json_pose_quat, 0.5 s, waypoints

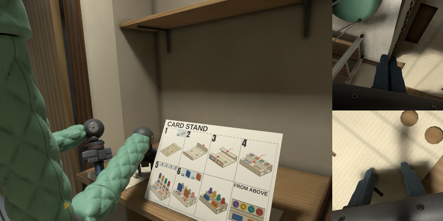R 659 10 18, 34 34 -88, 70 -71 0, 45. L 470 77 34, -16 -33 -93, 99 -8 -14, 2. Base. Camera -34 -711 464, 75 63 -18, 63 -77 -6
{"right": {"position": [0.659, 0.010, 0.018], "rotation": [0.094, -0.895, -0.369, -0.231], "gripper": 0.045}, "left": {"position": [0.470, 0.077, 0.034], "rotation": [0.065, 0.715, 0.673, -0.176], "gripper": 0.002}, "base": [0.000, 0.000, 0.000]}

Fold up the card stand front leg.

{"right": {"position": [0.657, 0.010, 0.003], "rotation": [0.092, -0.895, -0.374, -0.223]}, "left": {"position": [0.468, 0.076, 0.042], "rotation": [0.082, 0.716, 0.674, -0.160], "gripper": 0.042}, "base": [-0.001, 0.000, 0.000]}
